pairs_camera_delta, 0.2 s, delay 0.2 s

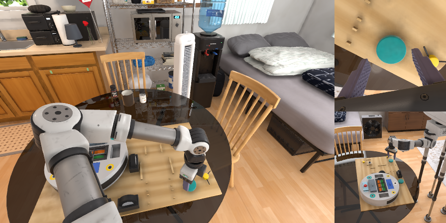R 92 268 613, 0 79 61, 55 -51 66, 66. Base. Camera 656, 0 -79 -61

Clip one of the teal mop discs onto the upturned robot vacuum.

position x=+1 y=+20 z=+17 | base forward=+0 left=+0 turn_left=+0.0
